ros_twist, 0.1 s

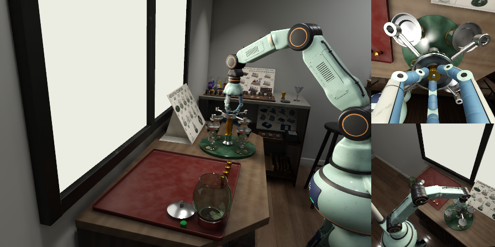R 476 -311 205, 0 0 -100, -37 -93 0, 20, tips 0 -18 145, 19 6 147, -14 7 145. Base. Camera 352 1048 562, 25 -92 -31, -96 -27 4

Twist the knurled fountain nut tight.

twist: {linear: {x: 0.000, y: 0.000, z: 0.000}, angular: {x: 0.00, y: 0.00, z: 0.00}}
gripper: {position: 0.021}
thumb: {thumb_x: 0.000, thumb_y: -0.039, thumb_z: 0.012}
index: {index_x: 0.050, index_y: 0.017, index_z: 0.012}
middle: {middle_x: -0.036, middle_y: 0.026, middle_z: 0.011}
cmd_vel: {linear: {x: 0.000, y: 0.000}, angular: {z: 0.00}}
